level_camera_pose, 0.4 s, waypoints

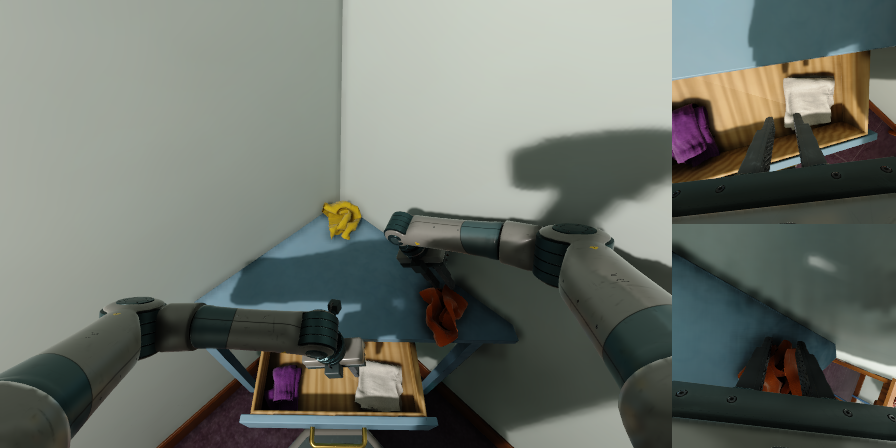R 319 760 429, 60 78 -17, 69 -61 -38, 37. L 30 786 197, 24 97 -1, 97 -24 -2, 29. Base. Head 0 49. Camera 1597, 0 75 66, 100 0 0
R580690357560578483569439462037 L508696299524597499597476498029 B500500500 E500500

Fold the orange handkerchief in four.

R584691355560578483569439462030
